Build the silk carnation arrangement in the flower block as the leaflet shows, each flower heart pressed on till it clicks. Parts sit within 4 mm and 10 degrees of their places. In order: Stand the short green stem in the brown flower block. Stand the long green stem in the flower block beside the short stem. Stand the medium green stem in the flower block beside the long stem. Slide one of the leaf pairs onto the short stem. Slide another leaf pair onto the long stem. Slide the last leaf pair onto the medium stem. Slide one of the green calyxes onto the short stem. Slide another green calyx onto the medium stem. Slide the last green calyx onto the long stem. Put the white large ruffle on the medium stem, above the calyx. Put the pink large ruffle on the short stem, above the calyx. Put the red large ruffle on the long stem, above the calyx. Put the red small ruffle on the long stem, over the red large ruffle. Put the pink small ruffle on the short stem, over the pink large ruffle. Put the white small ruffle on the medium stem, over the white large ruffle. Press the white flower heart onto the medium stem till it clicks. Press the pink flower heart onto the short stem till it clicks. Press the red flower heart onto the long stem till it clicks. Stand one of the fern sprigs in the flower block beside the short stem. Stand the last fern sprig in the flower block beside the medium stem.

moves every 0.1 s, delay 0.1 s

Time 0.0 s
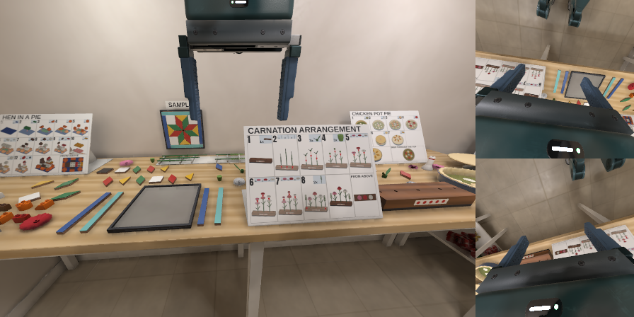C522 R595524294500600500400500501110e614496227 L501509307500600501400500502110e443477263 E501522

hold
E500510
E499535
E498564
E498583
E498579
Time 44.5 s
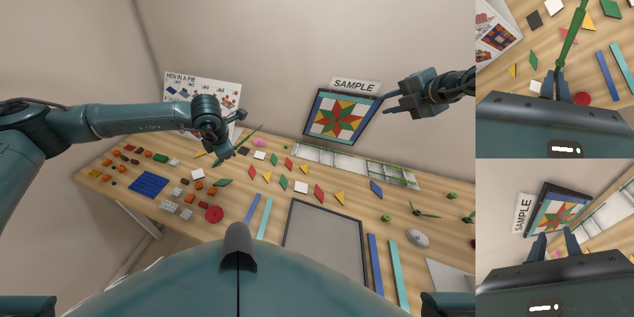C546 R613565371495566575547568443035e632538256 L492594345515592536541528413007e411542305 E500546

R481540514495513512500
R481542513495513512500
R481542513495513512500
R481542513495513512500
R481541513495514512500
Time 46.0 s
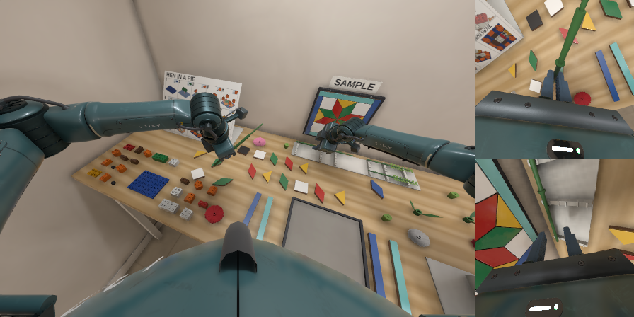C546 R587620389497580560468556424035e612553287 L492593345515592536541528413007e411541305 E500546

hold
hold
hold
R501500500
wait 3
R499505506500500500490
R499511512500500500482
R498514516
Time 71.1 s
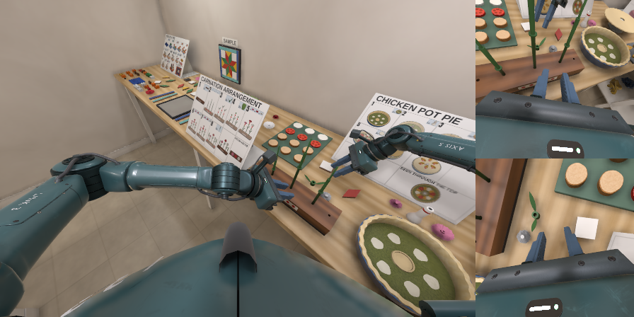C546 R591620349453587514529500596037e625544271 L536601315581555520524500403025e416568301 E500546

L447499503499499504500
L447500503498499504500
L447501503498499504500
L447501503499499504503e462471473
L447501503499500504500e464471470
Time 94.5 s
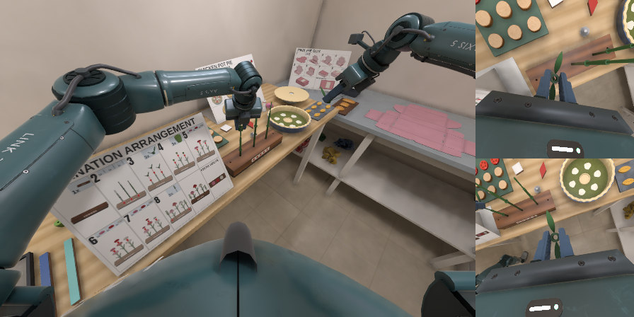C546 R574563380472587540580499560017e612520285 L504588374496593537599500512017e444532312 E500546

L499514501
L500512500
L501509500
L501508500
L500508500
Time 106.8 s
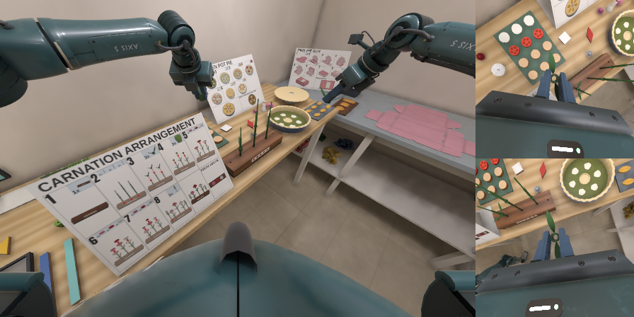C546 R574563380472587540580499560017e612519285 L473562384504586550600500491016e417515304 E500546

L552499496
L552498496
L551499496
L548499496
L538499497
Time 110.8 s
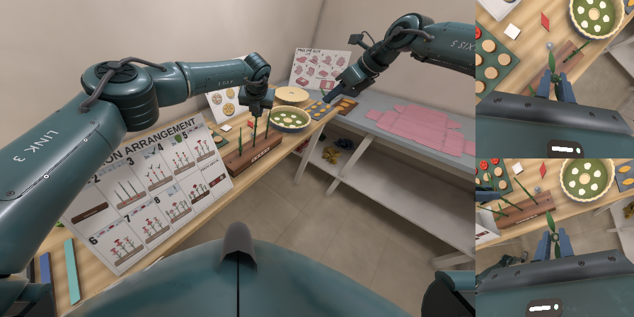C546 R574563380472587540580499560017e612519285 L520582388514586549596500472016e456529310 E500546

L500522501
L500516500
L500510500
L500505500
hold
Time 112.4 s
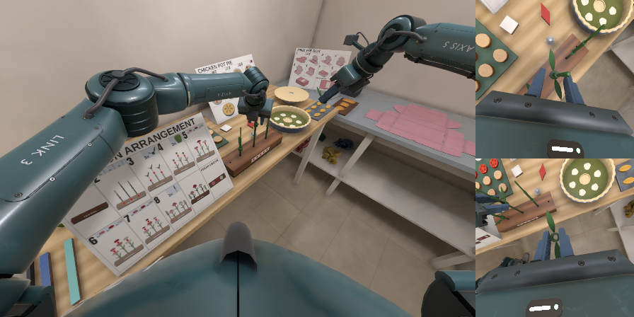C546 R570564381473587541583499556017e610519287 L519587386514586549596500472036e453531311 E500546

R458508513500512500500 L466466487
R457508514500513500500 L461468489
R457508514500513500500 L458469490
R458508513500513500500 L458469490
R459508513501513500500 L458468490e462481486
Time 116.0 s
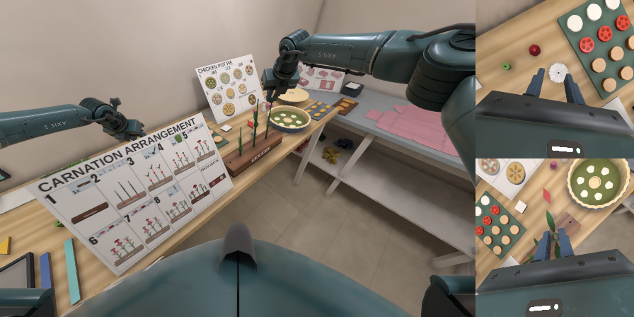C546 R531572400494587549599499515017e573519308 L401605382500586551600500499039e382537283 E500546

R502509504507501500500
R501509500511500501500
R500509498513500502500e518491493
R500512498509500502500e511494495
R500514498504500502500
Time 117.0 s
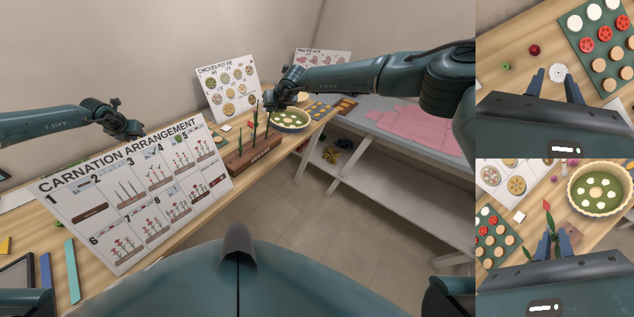C546 R532584402492575566599499514017e579521307 L401606382500586551600500499039e382537284 E500546

R500507500
hold
hold
hold
R501501501496500499509
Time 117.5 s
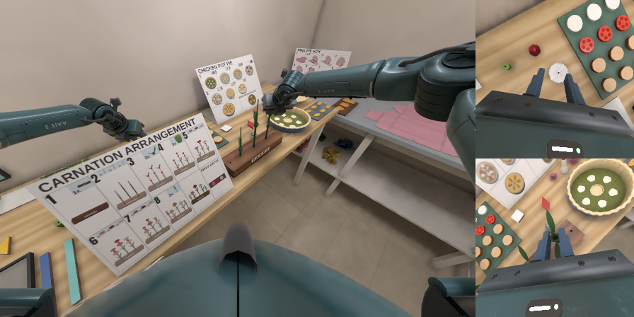C546 R532587402492575565599499514017e578522307 L401606382500586551600500499039e382537283 E500546

R500503501493500498500
R499506501489500498500
R499508502487500498500
R500516501490500499500
R500523500
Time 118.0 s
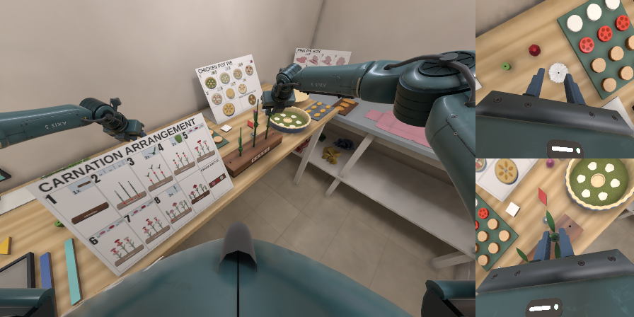C546 R532589403494585553599498514018e573527309 L401606382500586551600500499039e382537284 E500546

R500525500
R500522500
R500516500
R500510500
hold
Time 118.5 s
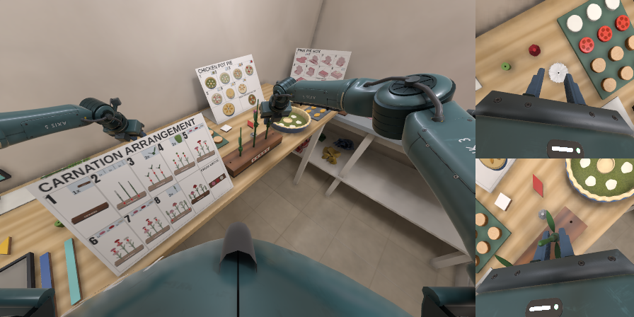C546 R532601403494586550599498514018e570534311 L401606382500586551600500499039e382537283 E500546

hold
hold
hold
R500500500499500500518
hold
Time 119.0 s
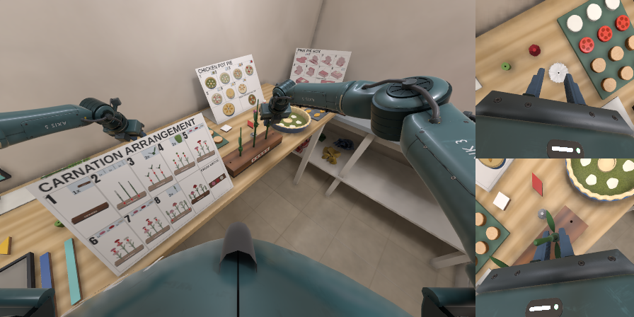C546 R532602403494586550599498514018e570534311 L401606382500586551600500499039e382537283 E500546

hold
hold
hold
hold
R500497498
R501488493
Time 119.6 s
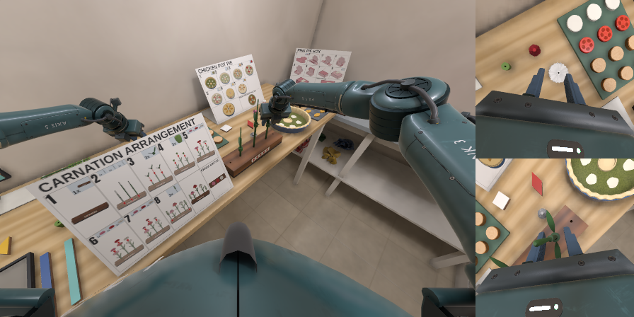C546 R532602403494587549599498514036e569534311 L401606382500586551600500499039e382537283 E500546

R503480485
R505477473500499500500
R507479463500498500500e533465484
R509484455500497500500e537470480
R510489451499496500500e541483478
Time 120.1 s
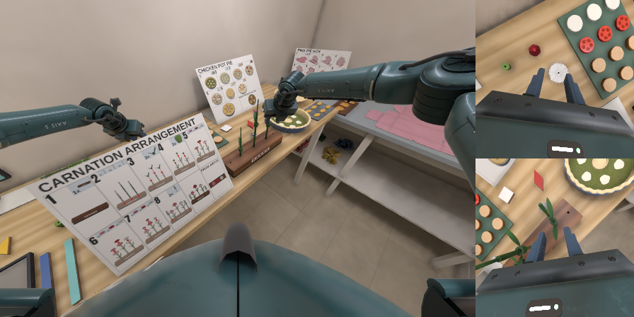C546 R534593392494586550599498516036e581522306 L401606382501586551600500499039e382537283 E500546

R511490450499496500500
R510491450500497500500
R507494449499497500500
R505499448499497500503e532503477
R502505449499497500500
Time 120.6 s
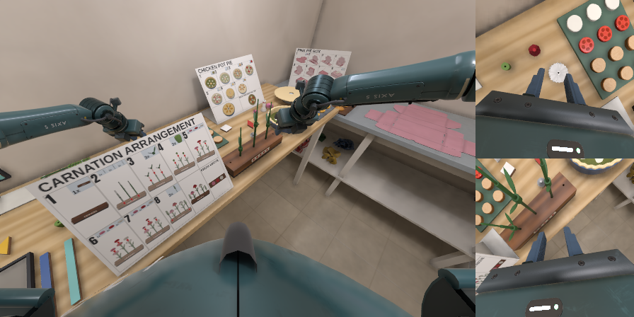C546 R540587365491586550597498522036e601513293 L401605382501586551600500499039e382537284 E500546

R497513451499497500500
R492520454
R488526458500499500500
R484531464e493512511
R483531470499499500500
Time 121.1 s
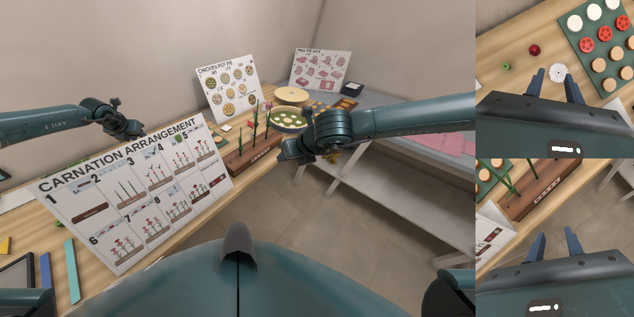C546 R538595339488586550597498526039e610518287 L401605382501586551600500499039e382537284 E500546

R486525479
R491516488
R496507495
R499502498
hold
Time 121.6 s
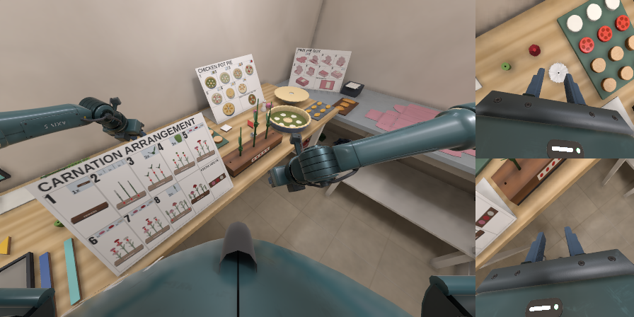C546 R531606329488586549596498527039e605524293 L401605382500586551600500499039e382537283 E500546

hold
hold
B499502501
B497505501
B495508502
B494511503
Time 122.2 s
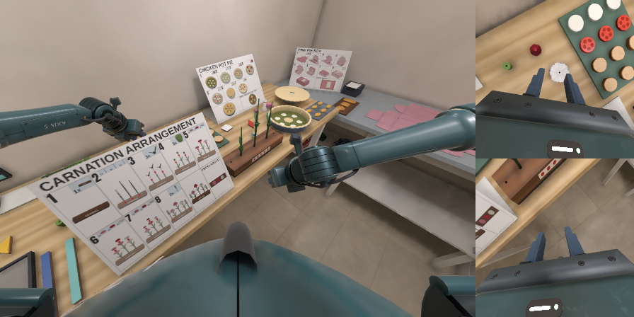C546 R531606329488586549596498527039e605524293 L401605381500586551600500499039e382537283 E500546

B493514504
B491517505
B489519506
B488521507
B487524507
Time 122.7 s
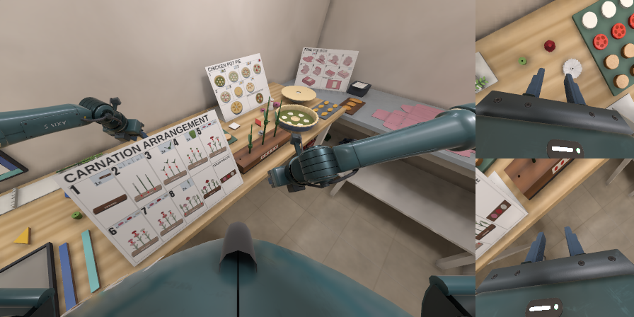C546 R531606329488586549596498527039e605524293 L401605382500586551600500499039e382537283 E500546

B486526508
B484528509
B483530509
B482532509
B481534510
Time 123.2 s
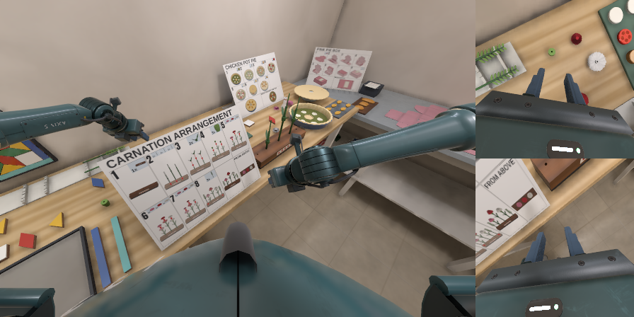C546 R531606329488586549596498527039e605524293 L401605382500586551600500499039e382537283 E500546

B480535511
B480536511
B480537511
B479538511
B478538512
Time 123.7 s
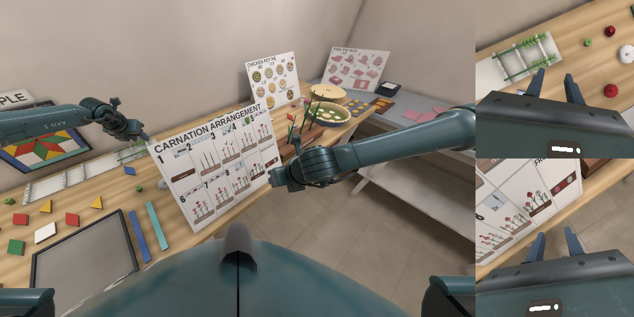C546 R531606329488586549596498527039e605524293 L401605382500586551600500499039e382537283 E500546

B478539512
B478539512
B478539512
B478538512
B479538511
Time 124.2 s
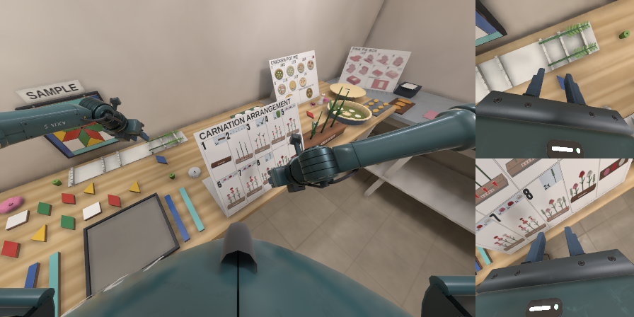C546 R531606329488586549596498527039e605524293 L401605382501586551600500499039e382537283 E500546

B479538511
B480537511
B480535511
B481534510
B482532510
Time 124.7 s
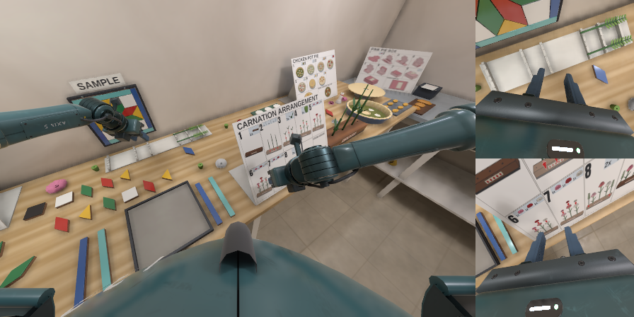C546 R531606329488586549596498527039e606524293 L401605382501586551600500499039e382537283 E500546

B483531509
B484529509
B485527508
B486524508
B487522507
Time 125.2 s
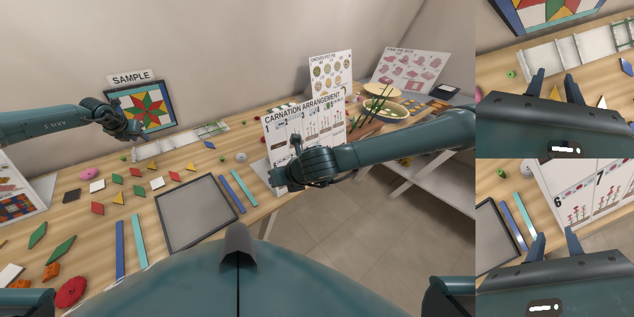C546 R531606329488586549596498527039e605524293 L401605382501586551600500499039e382537283 E500546

B489520506
B491517505
B492515504
B493512503
B495509503
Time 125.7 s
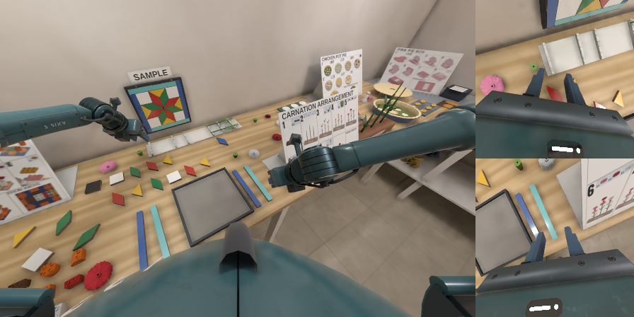C546 R531606329488586549596498527039e605524293 L401605382501586551600500499039e382537283 E500546

B497506502
hold
hold
hold
L495506501
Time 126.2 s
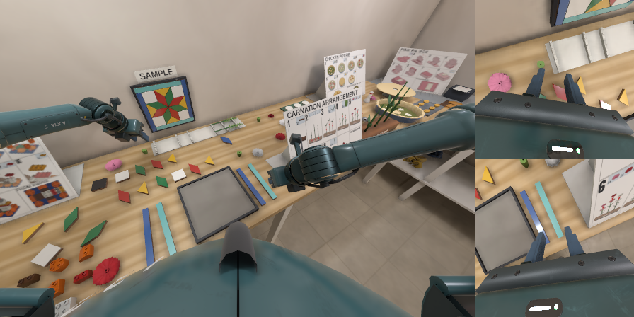C546 R531606329488586549596498527039e605524293 L401605382501586551600500499039e382537283 E500546

L490514501
L485521502500501500500
L482524503
L484521503
L488515502
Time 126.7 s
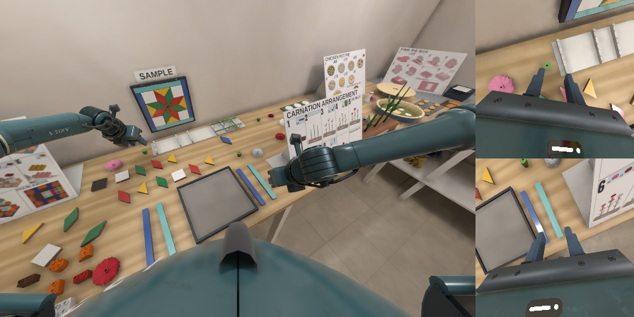C546 R531606329488586549596498527039e605524293 L395613383501586551600500498039e383541284 E500546

L494507501
L498502500
hold
hold
L500507503
L500513507
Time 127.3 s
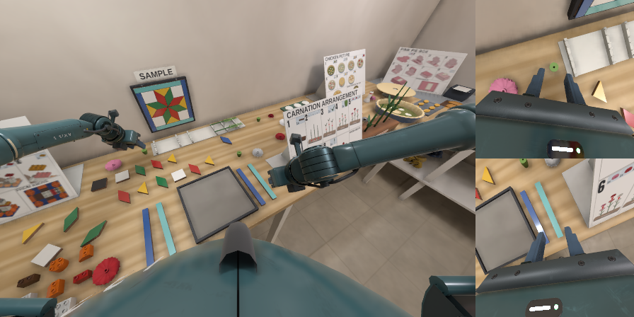C546 R531606329488586549596498527039e605524293 L392618383501586551600500498039e384544285 E500546

L500517509
L499516509
L499514507
L500512507
L500511506
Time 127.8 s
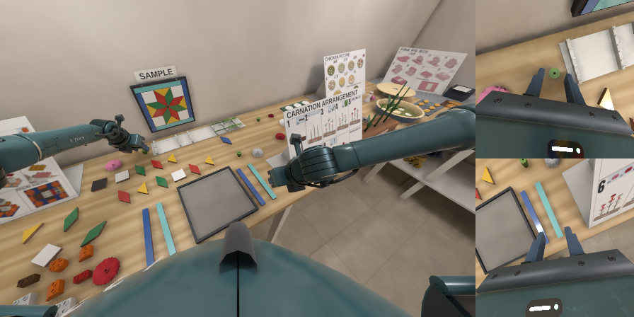C546 R531606329488586549596498527039e605524293 L392626387501586551600500498039e389550290 E500546

L500510505
L500505503
hold
hold
L500500500500501500475
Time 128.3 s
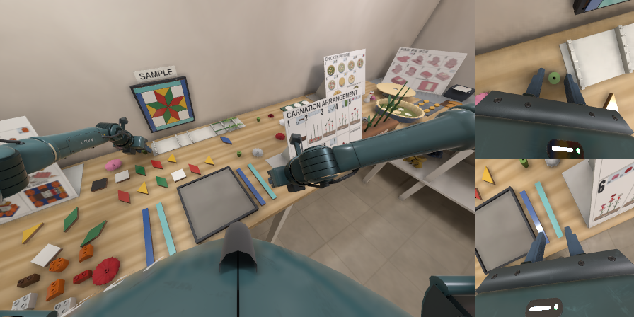C546 R531606329488586549596498527039e605524293 L392629389501586551600500499039e392553292 E500546

hold
L500500500500500500500
hold
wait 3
L500500500500500500490
hold
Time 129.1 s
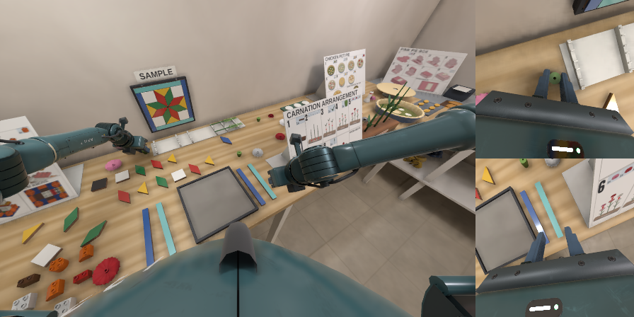C546 R531606329488586549596498527039e605524293 L392629389501586551600500498021e392553292 E500546

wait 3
R493499506 L501490500
R485498514 L505479499500502500500
R477498523 L518473496500507500500
R472498530 L532472493500512500500
R470500535e467499519 L541473491500515500500
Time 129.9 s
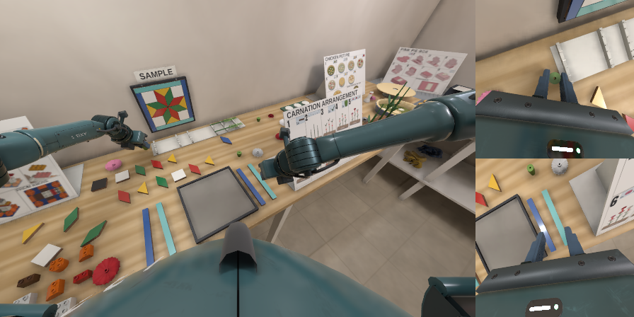C546 R523605336488586549596498527039e599524298 L397620388505586551600500491021e389548290 E500546

R472503537e467501517 L545476489500516500500
R474507539e469508515 L547478489500516499500e498486497
R477510541e469511514 L544479490499516499500
R480513541500501500500 L535483492499513500500
R483516541 L525488494500509500500
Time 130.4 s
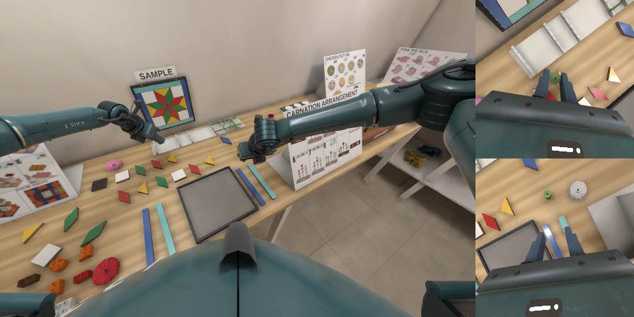C546 R509609357488587549596498527039e581527307 L421607382519586547593500462021e386540288 E500546

R486518540 L512494497500505499500
R490519538 L504498500
R494515530 L500500500500500500500
R496511521
R499505511
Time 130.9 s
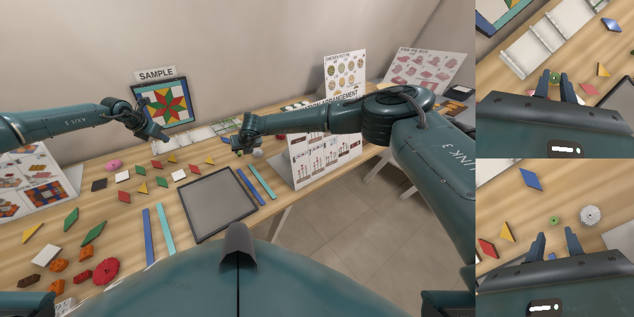C546 R502618376488587548596498526039e567538311 L426605381522586546590500457021e386539288 E500546

hold
hold
R500500500
R500501501
R499507503
R497513506
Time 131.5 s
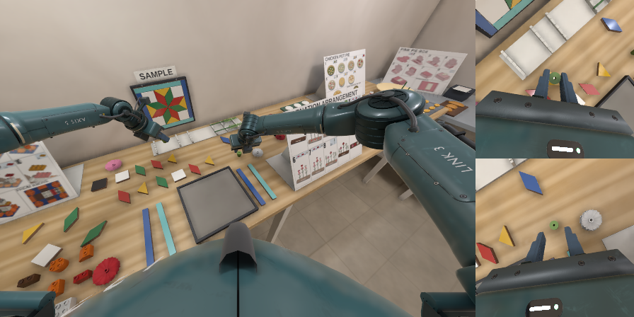C546 R502619378488587549596498526039e565540311 L426605381522586546590500457021e386539288 E500546

R496516509
R497516509
R498515508
R498512507
R498511506
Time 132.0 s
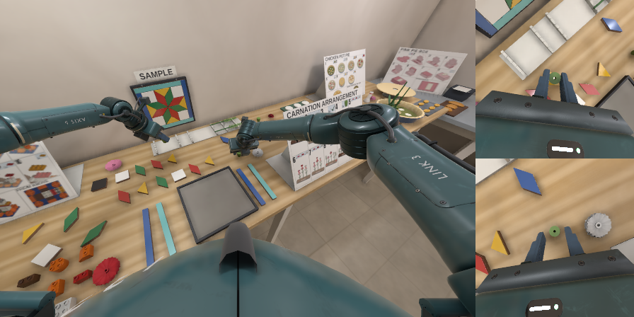C546 R500627382488587548596498526039e560547311 L426605381522586546590500457021e386539288 E500546

R499510505
hold
hold
R500500500
R500500500501500500475
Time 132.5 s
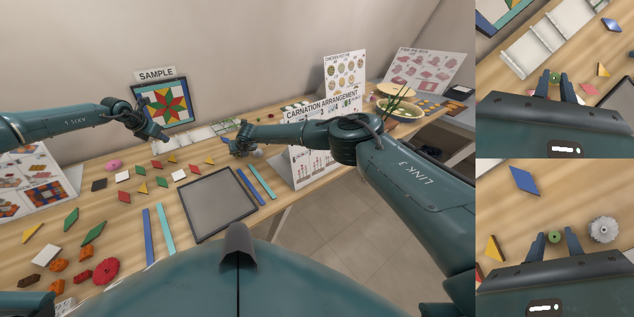C546 R500630384488587548596499526039e557550311 L426605381522586546590500457021e386539288 E500546

hold
hold
hold
hold
hold
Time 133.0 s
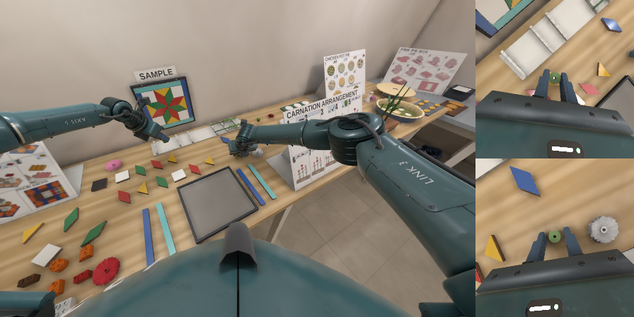C546 R500630384488586549596498526031e557550311 L426605381522586546590500457021e386539288 E500546

hold
hold
R500500500500500500491
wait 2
R500491500
R500479500
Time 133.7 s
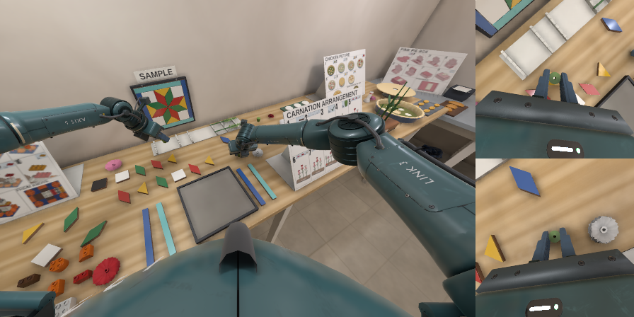C546 R500630384488586549596498526020e557550311 L426605381522586546590500457021e386539288 E500546

R501467500e509477502
R503459499499500500500e512471501
R505454499e514470499
R505452498e514470498
R505452498500499500500
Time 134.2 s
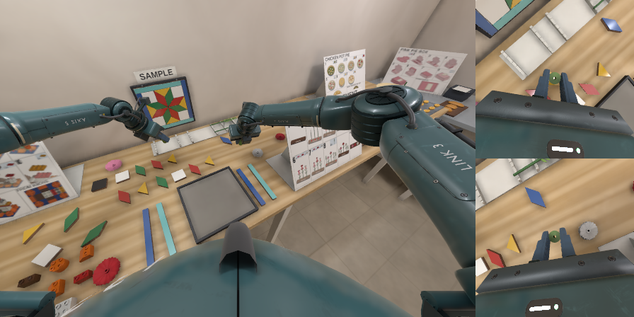C546 R501610383488586549596498526020e563538312 L426605381522586546590500457021e386539288 E500546

R505452498500498500500
R505451498500497500500
R505452497499496500500
R504452498499495500500
R504452498500494500500
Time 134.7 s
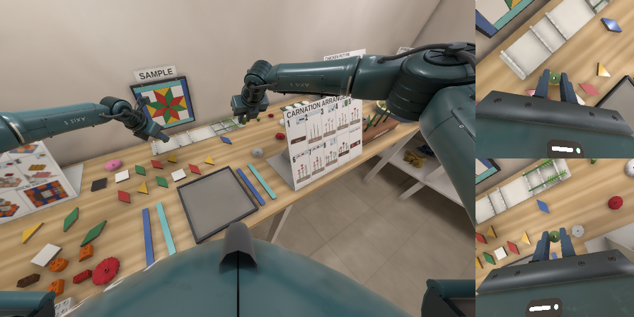C546 R504582382486587548595499531020e570523309 L426605381522586546590500457021e386539288 E500546

R504452498500492500500
R504452498500491500500
R504453498500491500500
R504457497500492500500
R503466498500493500500e501486495
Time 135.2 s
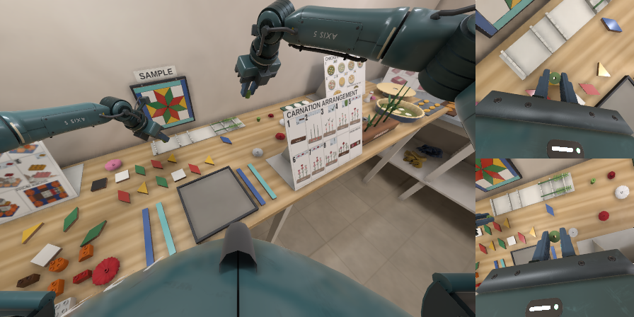C546 R506556381479587545589498546020e575514306 L426605381522586546590500457021e386539288 E500546

R502476499500495500500
R501488500
hold
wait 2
B500499500
B502496499
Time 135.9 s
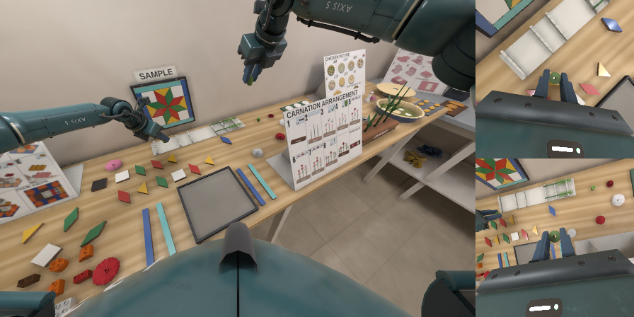C546 R507548380476587543586498551020e575510304 L426605381522586546590500457021e386539288 E500546

B504493499
B505490498
B506487498
B507484497
B508482497
